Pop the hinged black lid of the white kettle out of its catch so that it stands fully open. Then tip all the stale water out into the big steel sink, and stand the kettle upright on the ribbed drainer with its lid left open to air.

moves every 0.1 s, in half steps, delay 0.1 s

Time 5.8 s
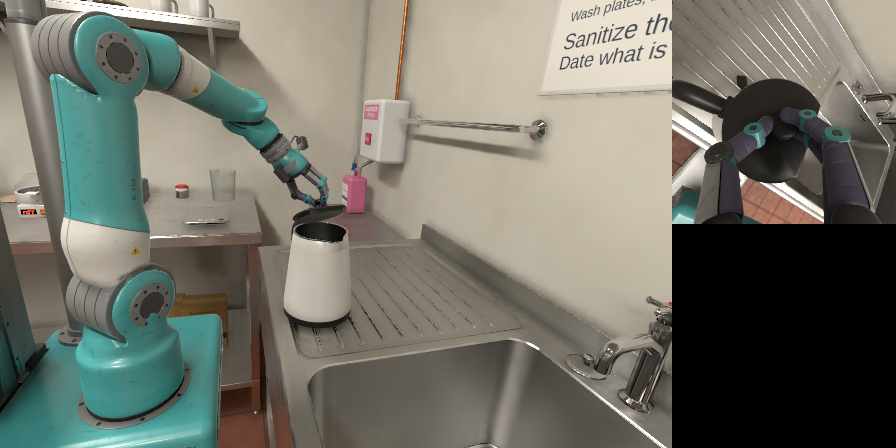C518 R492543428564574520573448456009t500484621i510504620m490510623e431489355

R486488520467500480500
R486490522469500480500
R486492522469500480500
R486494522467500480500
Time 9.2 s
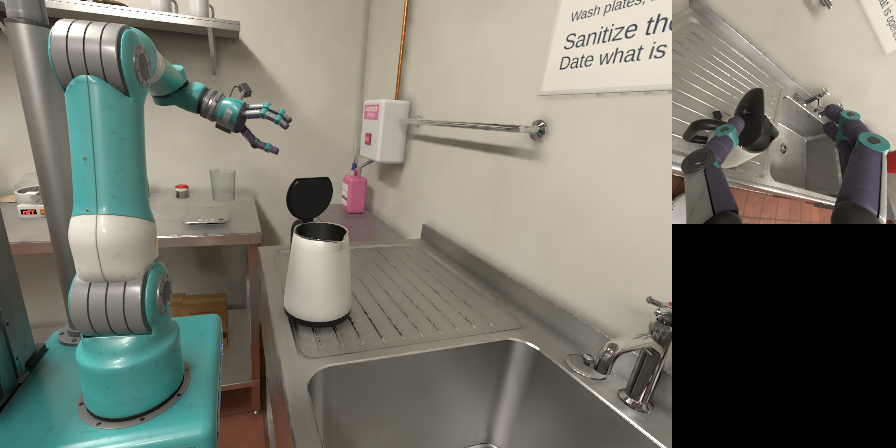C518 R470511432592537511534434433075t500454623i510544623m490544623e429489361

R511454463557502499500
R509452463557502501500
R506446460557502501500
R503444462555502498500
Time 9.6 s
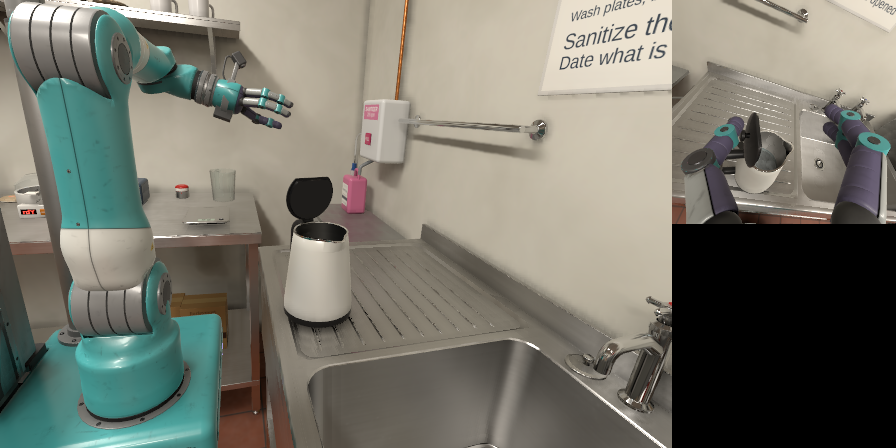C518 R472501425593528524533468411075t500454623i510544623m490544623e431489346

R502450468545502498500
R498460477531502500500
R498478487516500499500
hold
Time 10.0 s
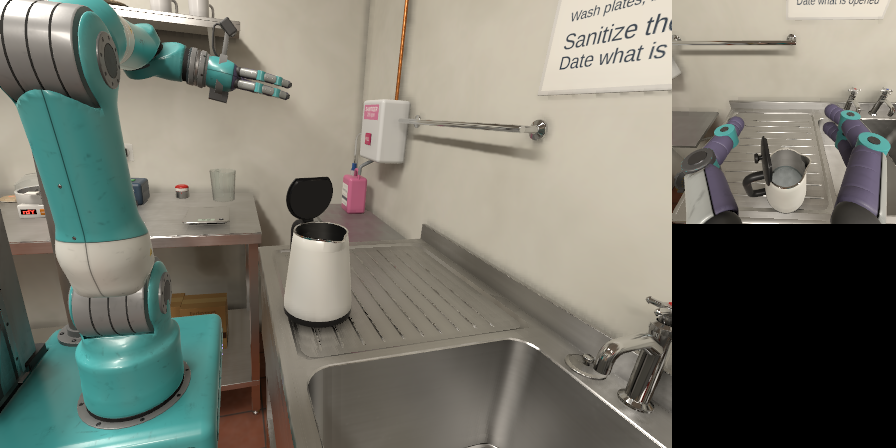C518 R472491418593518531532498405075t500454623i510544623m490544623e434491337

R500500500500500500500
hold
hold
R500504500
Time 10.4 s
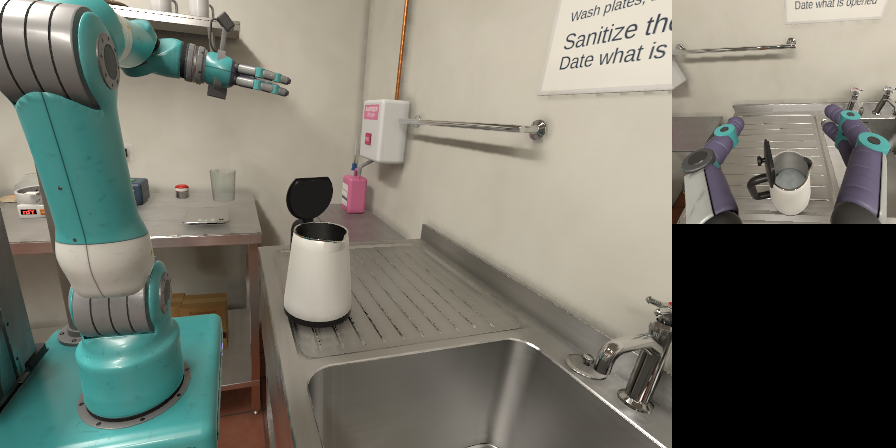C518 R472490418593517532532500405075t500454623i510544623m490544623e434491337

R502512500e500512500
R502520500e500522502
R500526500e500530502
R500534500e500536500
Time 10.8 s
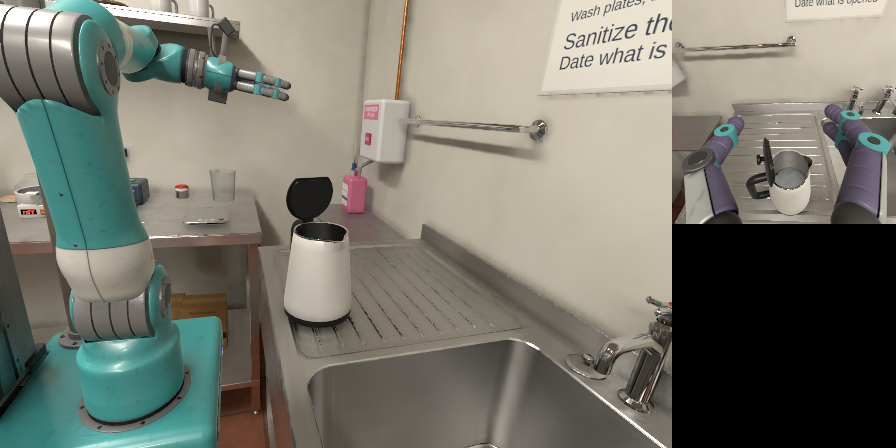C518 R472492418593517532532500405075t500454623i510544623m490544623e434494337

R500542500e500542500
R500550500e500544500
R500552498e500544498
R500550498e500542500
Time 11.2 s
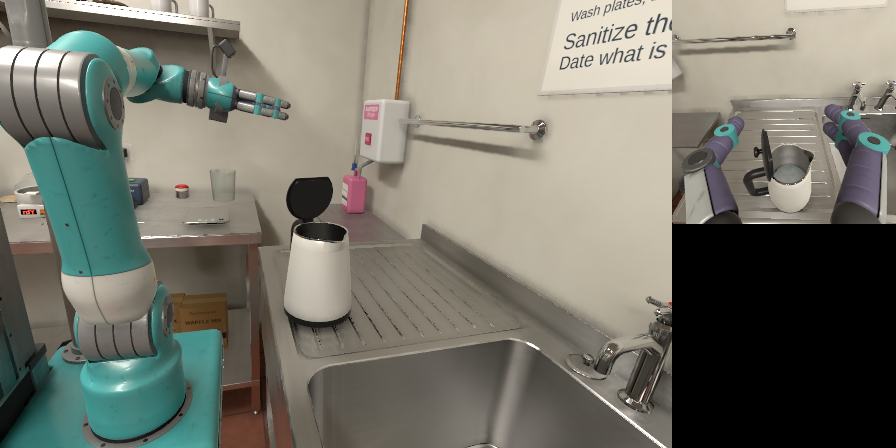C518 R472501418593517532532500405075t500454623i510544623m490544623e434502337

R500544500e500542500
R500540500e500542502
R500540500e500542502
R500542500e500542502
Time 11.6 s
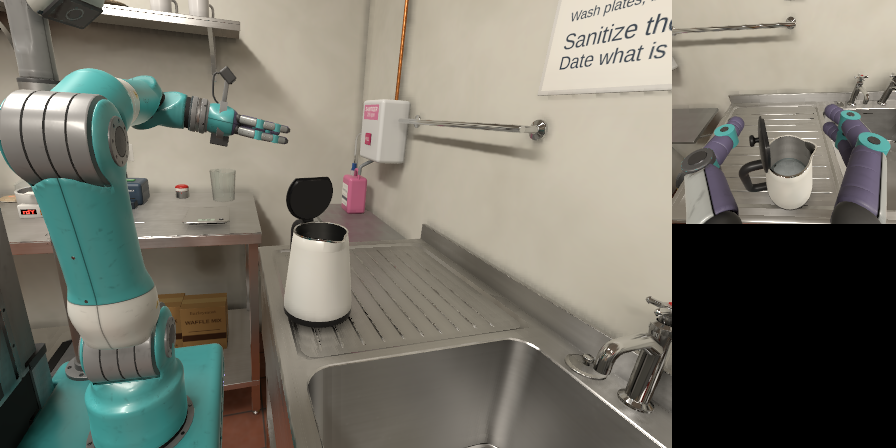C518 R472511418593517532532500405075t500454623i510544623m490544623e434511336

R500542500e500542502
R500544500e500542500
R500540500e500542500
R500542500e500542500
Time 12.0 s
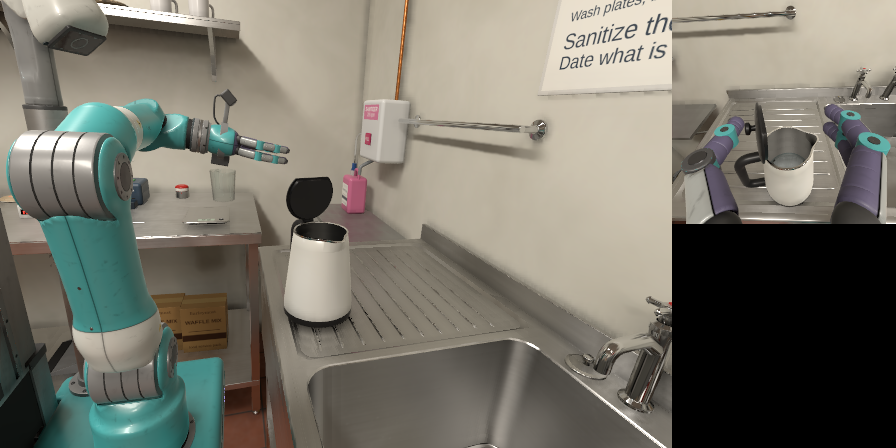C518 R472520418593517532532500405075t500454623i510544623m490544623e434520336

R500542500e500542502
R500540500e500542500
R500542500e500542500
R502542500e500542500
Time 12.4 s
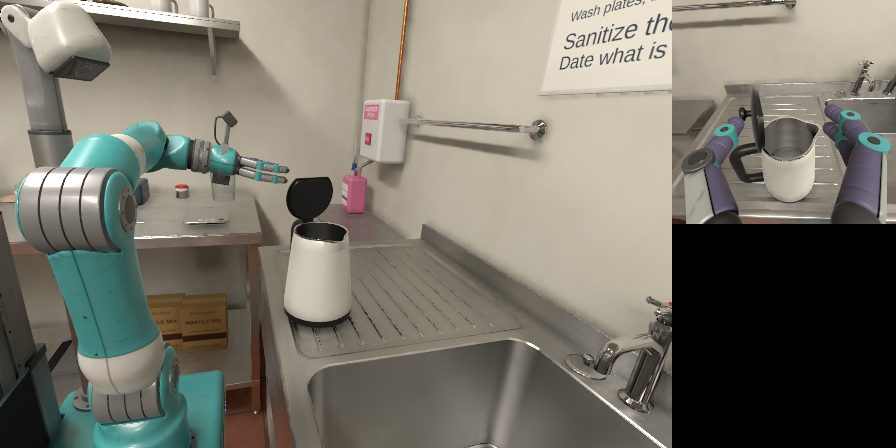C518 R472529418593517532532500405075t500454623i510544623m490544623e434529336

R502540500e500542500
R500542500e500542500
R500542500e500542500
R500542500e500542500
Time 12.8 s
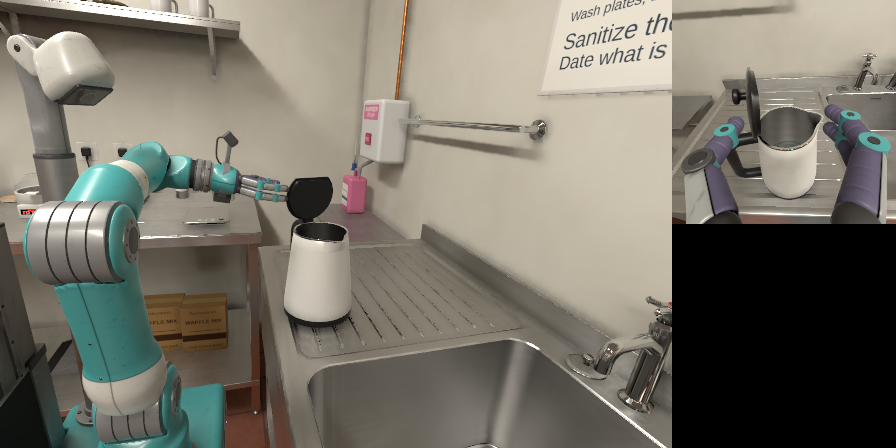C518 R472539418593517532532500405075t500454623i510544623m490544623e434540336

R500542498e500542500
R500542500e500542500
R500542500e500542502
R500544500e500542500
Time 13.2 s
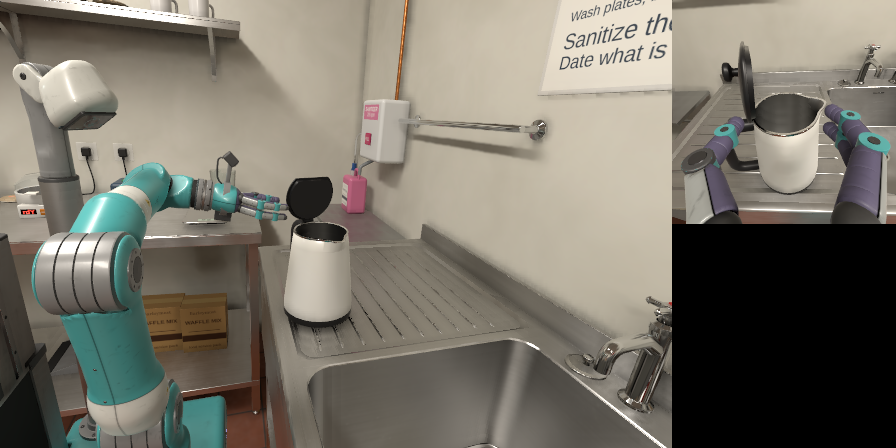C518 R472548418593517532532500405075t500454623i510544623m490544623e434549336

R500540500e500542500
R500540500e500542500
R500542500e500542500
R500542500e500542500
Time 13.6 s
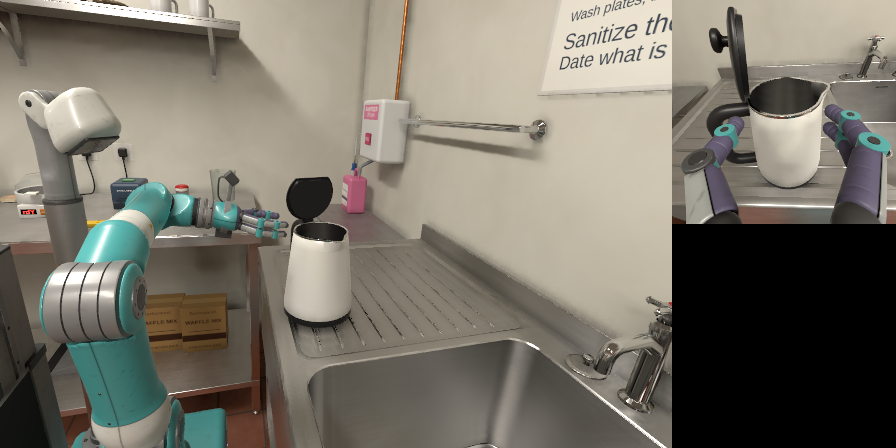C518 R472556418593517532532500405075t500454623i510544623m490544623e434556336

R500540500e500542500
R500536500e500542502
R500528500e500540502
R500520500e500528502
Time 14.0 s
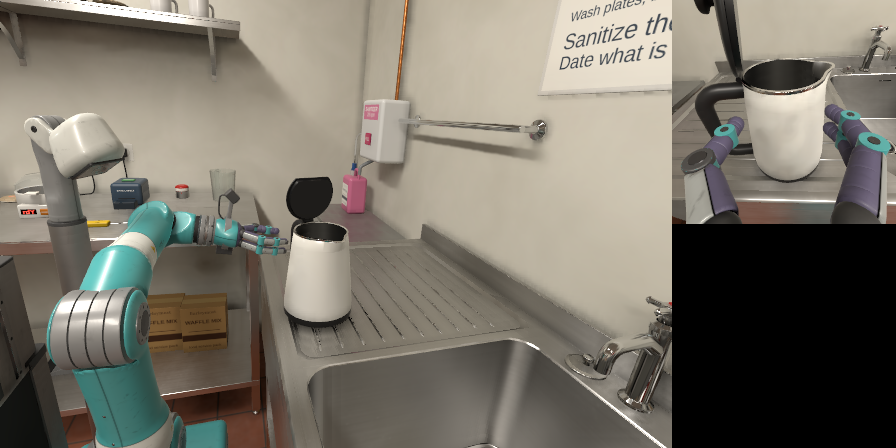C518 R472564418593517532532500405075t500454623i510544623m490544623e434565336

R500512500e500514500
hold
hold
hold
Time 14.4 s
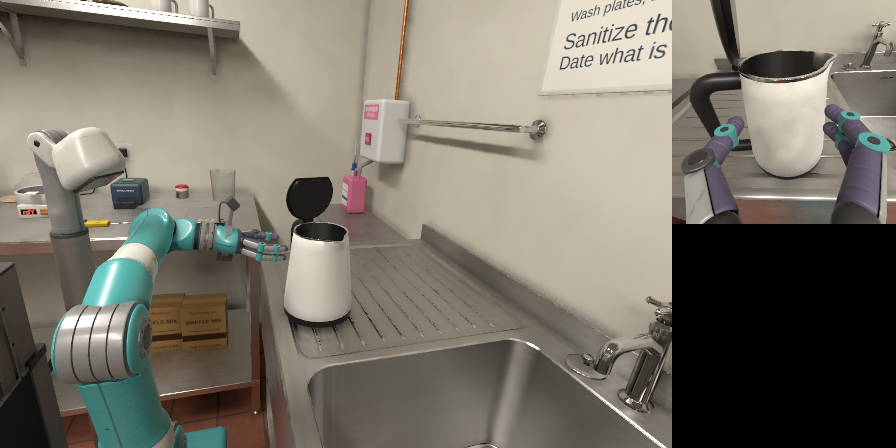C518 R472567418593517532532500405075t500454623i510544623m490544623e434569337

hold
Rt500499500i500502500m500501500
Rt500488498i500513499m500513499
Rt500472493i500527494m500530493
Rt500461484i500542482m500540484
Rt500466481i500537479m500534481
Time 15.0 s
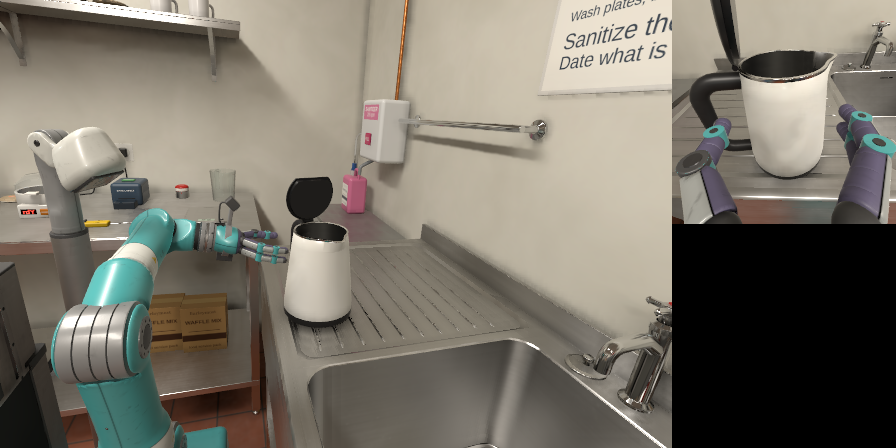C518 R472567418593517532532500405106t500436620i510563621m490564621e434569337

Rt500479484m500521484
Rt500489490m500510490
hold
Rt500497496i500502498
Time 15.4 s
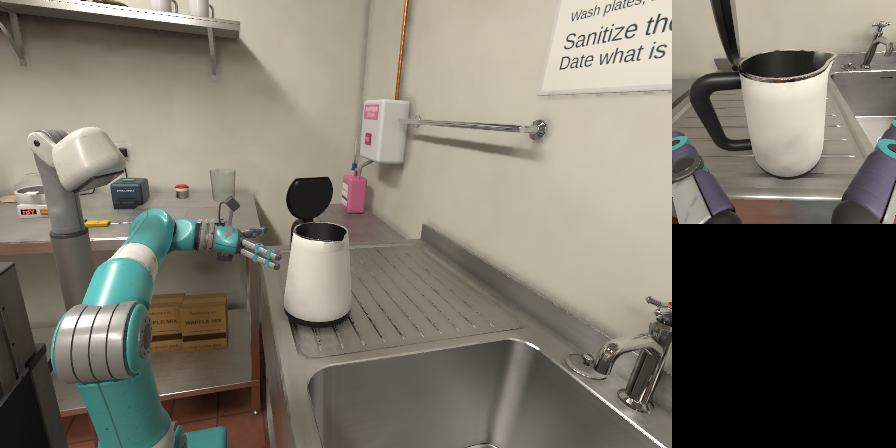C518 R472567418593517532532500405106t500410603i510592602m490591603e434569337

R508502501t500503502i500494505m500495504
R521504506t500509508i500488509m500489508
R538506513i500488509m500490507
R553508520m500493504
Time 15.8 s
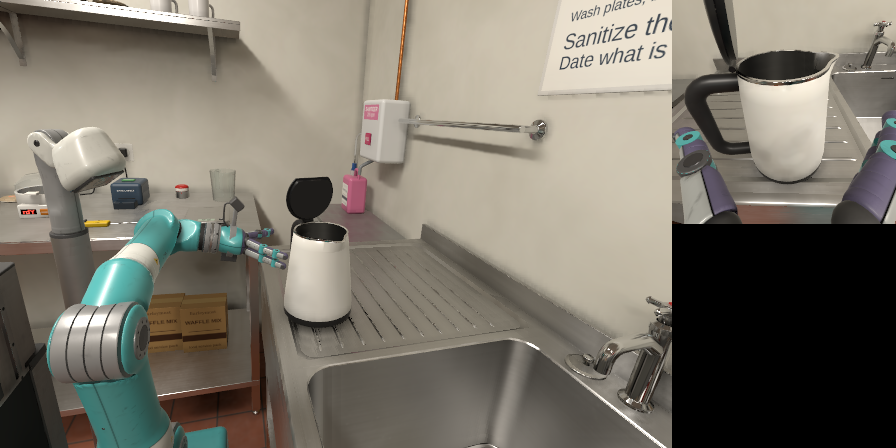C518 R476568419593517531532500405106t500418611i510581611m490582611e432569337

R563510522500498500500t500500499
R563512522t500494495i500496503m500497502
R555512519t500500499i500500501m500499500
R540508514t500502501i500501500
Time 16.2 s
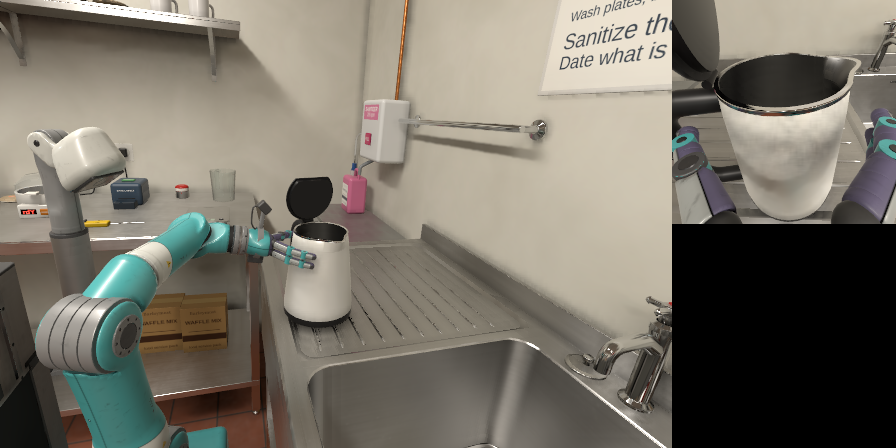C518 R488570423593518532533500405106t500416609i510578613m490579612e429568339

R525504509i500501499m500501499
R511502504
hold
hold
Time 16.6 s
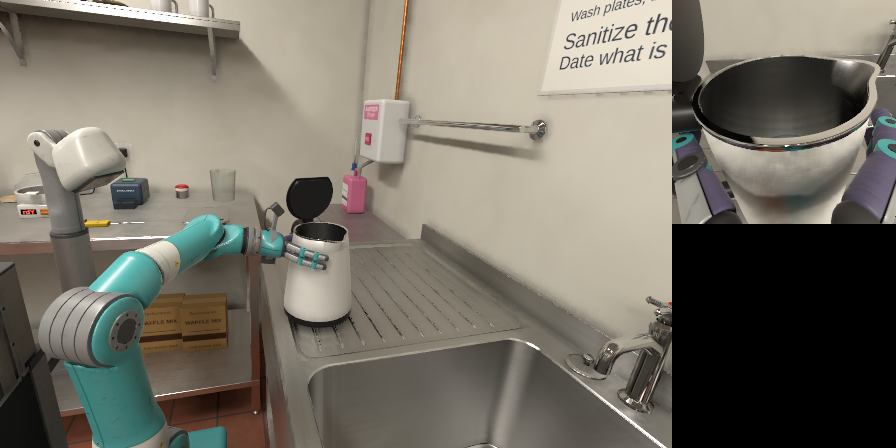C518 R492571425593518532533500406106t500419611i510579612m490579612e428568342

Rm500501500
Rt500505504i500495504m500496504
Rm500495504
Rt500505504i500495504m500495504
Rt500506504i500494504m500493504
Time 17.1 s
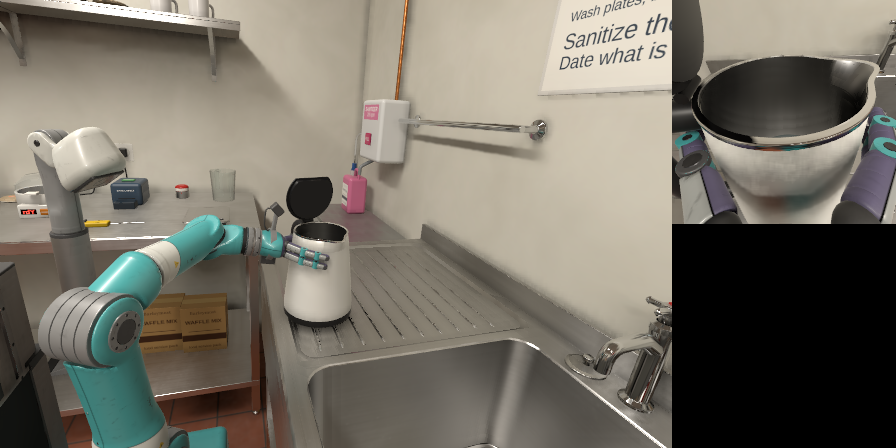C518 R492571425593517532533500406106t500423614i510576615m490576615e428568342

Rt500507504i500493504m500493504
Rt500506504i500493504m500494504
Rt500505503i500494503m500496503
Rt500499500i500495503m500501500
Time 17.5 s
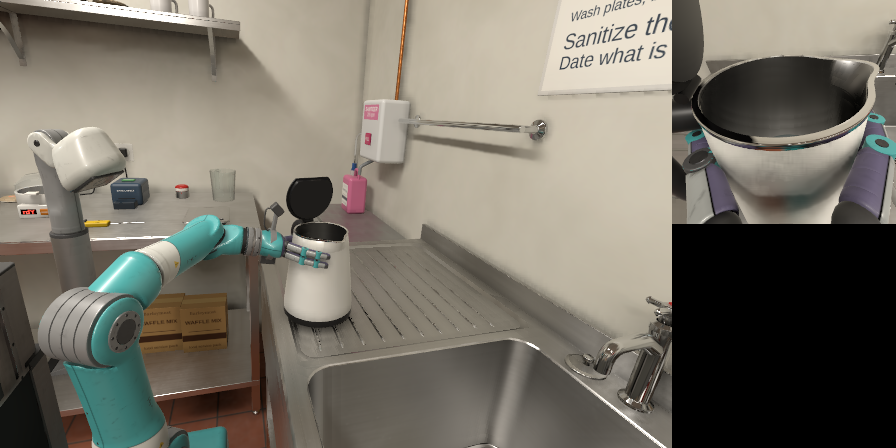C518 R492571425593517532533500406106t500429618i510569619m490570619e428568342

Rt500507503i500494502m500493503
Rt500519507i500485505m500483506
Rt500532509i500476507m500474508
Ri500476507m500474507
Rt500530507i500475507m500473507
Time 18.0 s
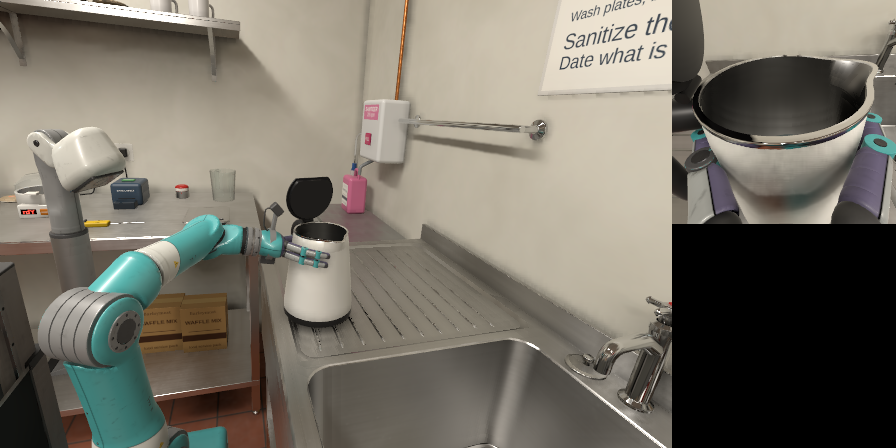C518 R492571424593517532533500405106t500434620i510566620m490568620e428568342

hold
Rt500529507
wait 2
R502496500
R502492500
R502484500
R502476498
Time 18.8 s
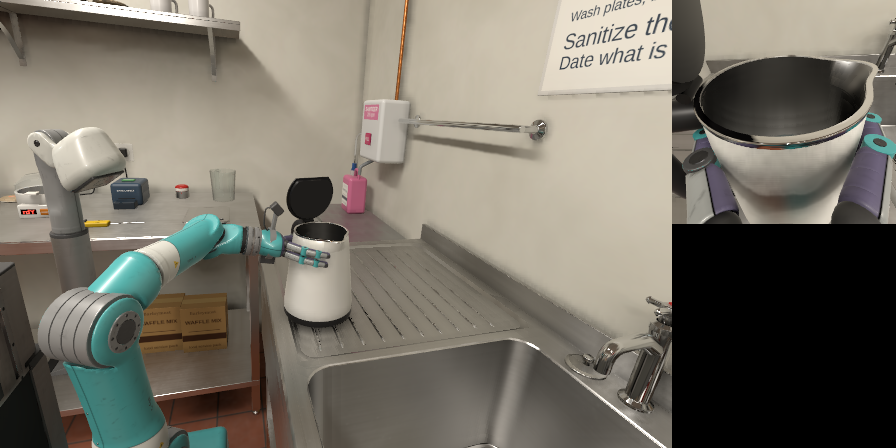C518 R492570425593518532533500406106t500434620i510566621m490568620e428568342

R501466496
R499462494
R499458494
R500458492
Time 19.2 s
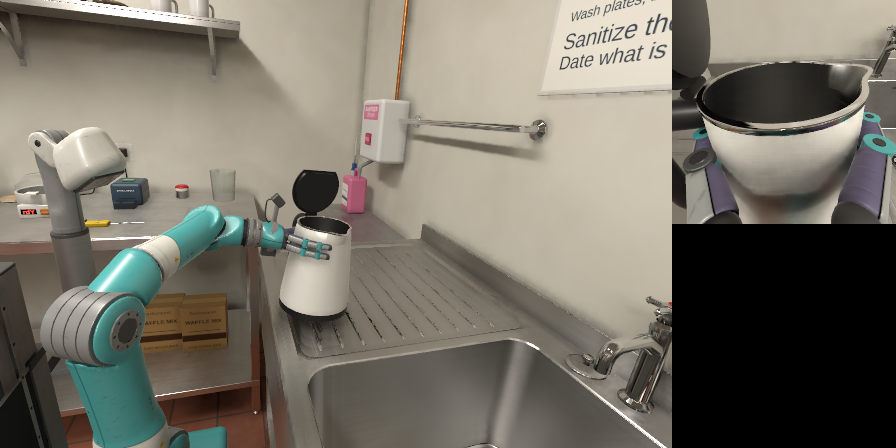C518 R493565424593518532533499405106t500434620i510565621m490568620e428568342

R500466492
R499476494
R499486496
R498492498
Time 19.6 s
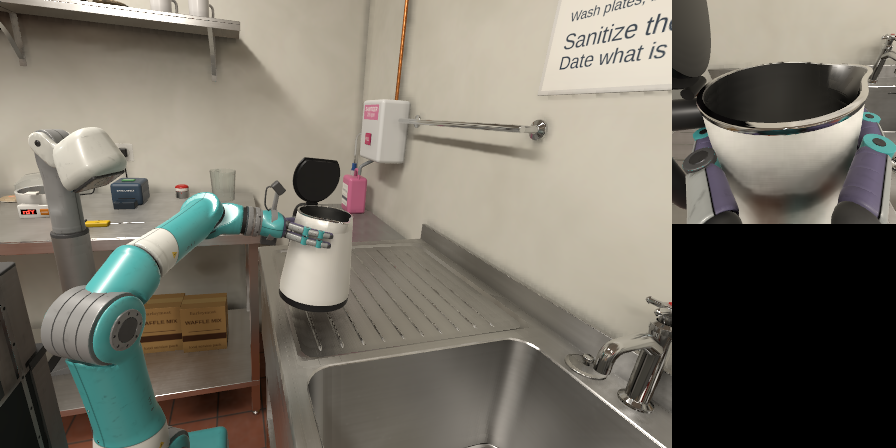C518 R493559423593518532533499406106t500434620i510565621m490568620e428567343

hold
hold
R504492491
R512486482
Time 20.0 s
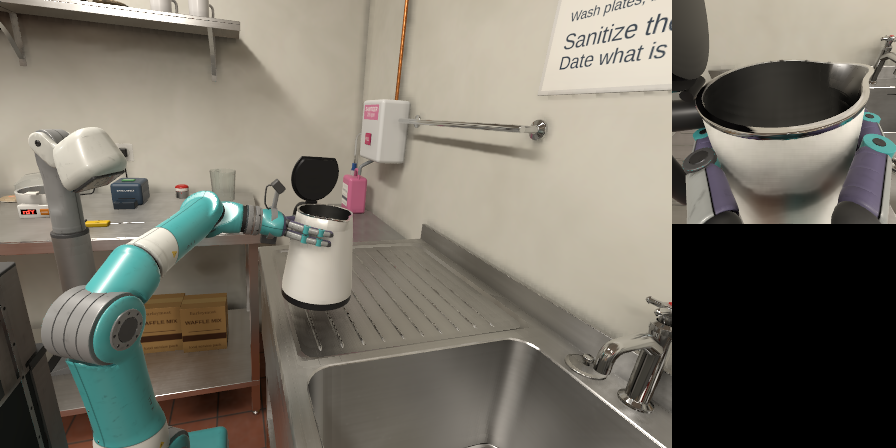C518 R493559423593518532533499406106t500434620i510565621m490567620e428568342

R520480467502502498500
R528478459
R539476444502502498500
R546472431502504498500t500529507m500473508
